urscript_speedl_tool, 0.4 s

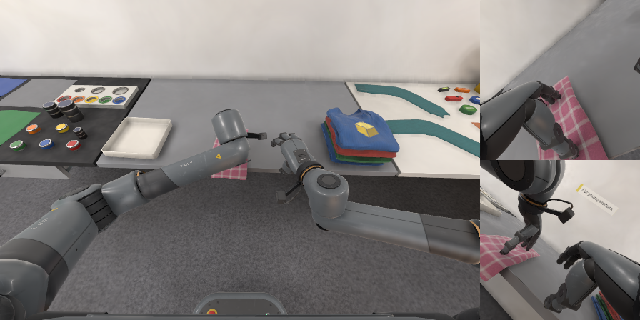R 124 452 393, -12 82 56, -18 -57 80, 68, tips 17 4 124, 27 88 125, 6 89 125, -16 89 121. L -22 499 472, -2 100 2, 7 2 -100, 94, tips 17 6 123, 29 -104 124, 6 -105 125, -18 -105 121. Base. Head 0 50. Camera 1294, 0 77 64, 100 0 0

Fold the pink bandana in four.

speedl(in_tool([0.000, 0.000, 0.000, 0.00, 0.00, 0.00]), a=5) # right
rq_move(74) # right
set_thumb([0.000, 0.000, 0.000]) # right
set_index([0.000, 0.000, 0.000]) # right
set_middle([0.000, 0.000, 0.000]) # right
set_ring([0.000, 0.000, 0.000]) # right
speedl(in_tool([-0.001, -0.001, -0.009, 0.00, 0.00, 0.00]), a=5) # left
rq_move(9) # left
set_thumb([0.000, 0.000, 0.000]) # left
set_index([0.000, 0.000, 0.000]) # left
set_middle([0.000, -0.001, 0.000]) # left
set_ring([0.000, 0.000, 0.000]) # left
set_base([0.000, 0.000, 0.000])
set_head([0.00, 0.00])
